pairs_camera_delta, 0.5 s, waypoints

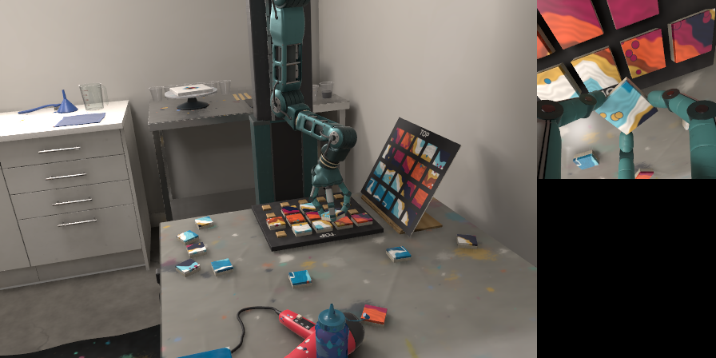R 197 105 1372, 18 96 22, 79 -1 -61, 58, tips 0 -37 152, 32 19 152, -33 19 152. Base. Camera 705, -6 -93 -37

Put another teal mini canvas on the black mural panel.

position x=+18 y=-49 z=+128 rotation rx=+8.2 ry=+19.8 rz=+6.8 grip=-15 thumb thumb_x=+0 thumb_y=+6 thumb_z=-1 index index_x=-8 index_y=-4 index_z=-2 middle middle_x=+8 middle_y=-4 middle_z=-2
